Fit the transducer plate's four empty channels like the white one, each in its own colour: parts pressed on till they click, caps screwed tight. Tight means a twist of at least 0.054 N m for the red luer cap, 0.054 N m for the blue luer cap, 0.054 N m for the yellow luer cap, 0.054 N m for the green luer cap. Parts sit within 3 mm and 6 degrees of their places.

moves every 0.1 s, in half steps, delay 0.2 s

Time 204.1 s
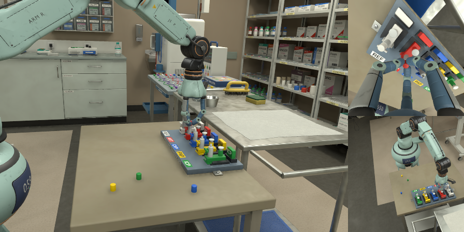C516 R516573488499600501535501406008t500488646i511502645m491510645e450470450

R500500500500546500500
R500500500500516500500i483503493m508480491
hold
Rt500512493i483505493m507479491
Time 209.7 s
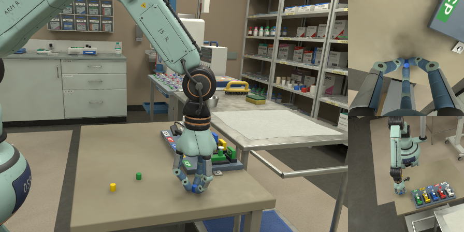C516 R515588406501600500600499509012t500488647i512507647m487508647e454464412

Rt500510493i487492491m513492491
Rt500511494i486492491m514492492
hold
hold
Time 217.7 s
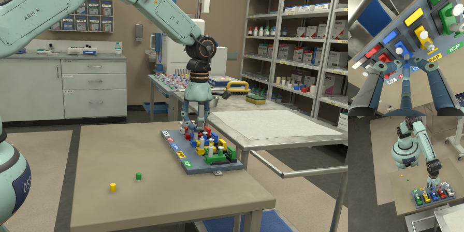C516 R520572472501600500423501436010t500489647i512507646m488508646e451467442

Rt500499500i501501500m499500500
Rt500497500i503502500m497501500
Rt500497500m497502500
Rm498501500
Rt500497500m499500500
Rt500497500
R500500500500496500500t500496500i502501500m498501500
R497500500500480500500t500497500
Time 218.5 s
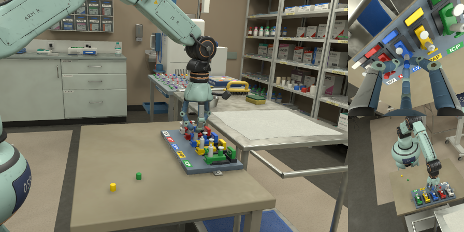C516 R520573472501600500423501436017t500486647i514509646m485509646e451467442

R496498498500460500500
R496496498500436500500t500499500
R497498500500416500500
R500500500500402500500
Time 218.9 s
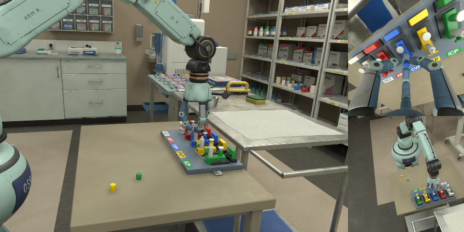C516 R520572472501600500433501425022t500482647i516510646m484510646e450466442

R500500500500394500500
R500500500500388500500
R500500500499388499500
R500500500499390499500
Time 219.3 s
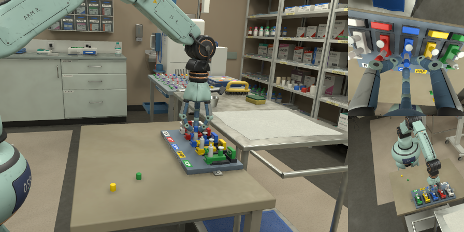C516 R520572472500600501498501400022t500481647i516510646m483510646e450466442

R499500499500388500500
R499500499500388500500
R501500499500388500500
R500500500499388499500
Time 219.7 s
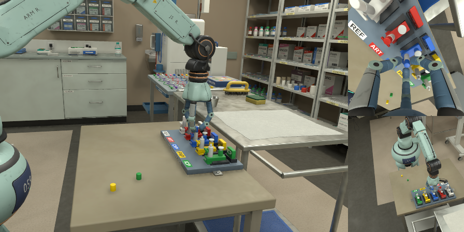C516 R519572472500600500572500431022t500481647i516510646m483510646e450466442

R500500500499388499500
R500500500500388500500
R501500499499388501500
R501500499499388499500
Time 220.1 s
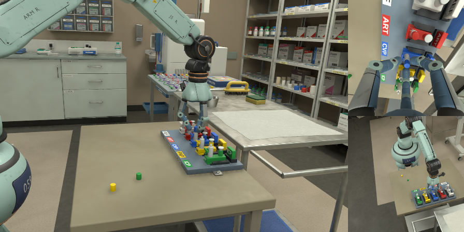C516 R519572472501600500600499507022t500481647i516510646m483510646e450466442

R500500500500388500500
R500500500500388500500
R501500501499390499500
R500500500499390499500
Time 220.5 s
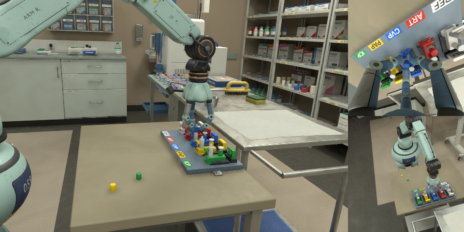C516 R520572472500600501562499579022t500481647i516510646m483510646e450466442

R500500500500388500500
R500500500500388500500
R500500500499390499500
R500500500499388499500
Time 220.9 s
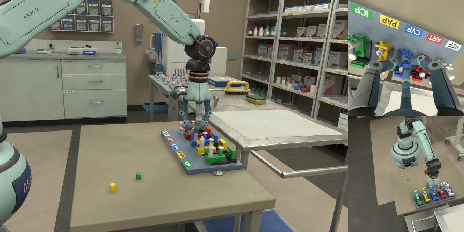C516 R520572472500600501483499599022t500481647i516510646m483510646e450466442

R501500501500388500500
R501500501500402500500
R500500500499420499500t500505500i496498500m504498500
R499500499499452499500
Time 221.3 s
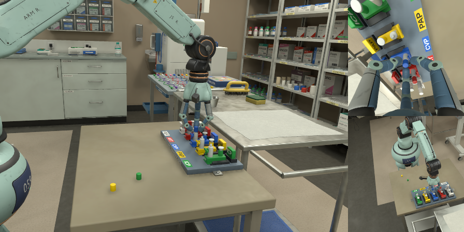C516 R520572472500600501416500554022t500481647i516510646m483510646e450466442

R500500500500482500500t500505500i496497500m504498500
R500500500t500505500i496497500m504497500
Rt500505500i496497500m504497500
Rt500500499i501500500m502499500
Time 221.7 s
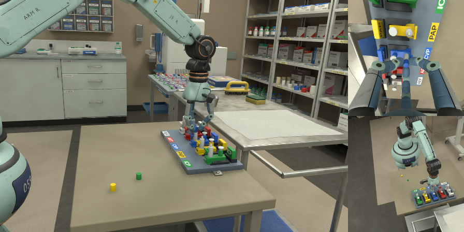C516 R520572472500600500402500518014t500486647i513508646m487508646e450466442

Rt500505497i494496496m506497496
Rt500510494i487493492m511493492
Rt500514493i483490490m515491490
Ri484491490
